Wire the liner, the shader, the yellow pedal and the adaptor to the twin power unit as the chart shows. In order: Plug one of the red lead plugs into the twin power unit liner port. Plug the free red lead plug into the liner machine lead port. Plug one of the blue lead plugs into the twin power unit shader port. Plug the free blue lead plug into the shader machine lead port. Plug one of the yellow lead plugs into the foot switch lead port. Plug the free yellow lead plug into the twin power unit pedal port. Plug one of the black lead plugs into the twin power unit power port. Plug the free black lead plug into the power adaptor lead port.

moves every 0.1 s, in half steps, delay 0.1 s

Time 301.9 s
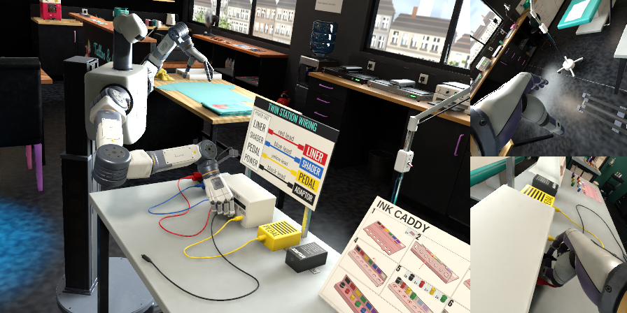C521 R511677575520597513544503410001t517535606i519556608m507545563r490542556l478542551e425628541 L466601763500600500400500505096t515512623i521394624m504394625r487393622l472396602e402603817

R503500505
R503500505
hold
hold
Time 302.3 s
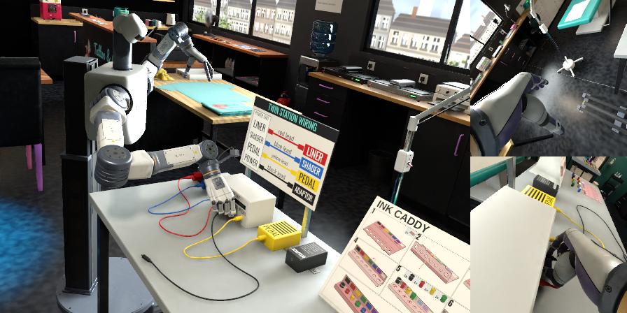C521 R511677576520597513544503410000t517535606i519556608m507545563r490542556l478542551e425628541 L466601763500600500400500505096t515512623i521394624m504394625r487393622l472396602e402603817

R505500507500512500500t503515492i503486491r500501500e519504507
R509500509500524500500t503516491i503484490
R512500512500526498500t503517491
R514502512500522500500
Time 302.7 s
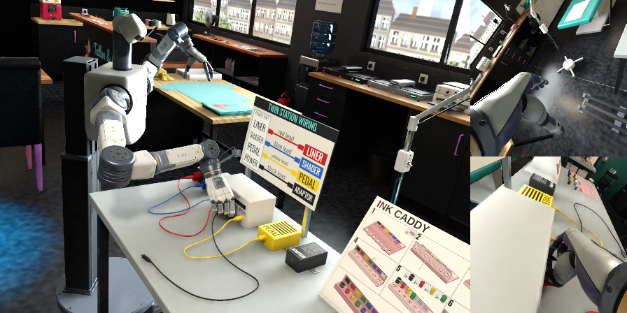C521 R512677576521597511534503406000t516535606i519555608m507545563r490543556l478542551e429630543 L465601763500600500400500505096t515512623i521394624m504394625r487393622l472396602e402604817

R516502513500518500500t505517490
R518500513500516500500
R520500515500512500500
R520500515500508500500
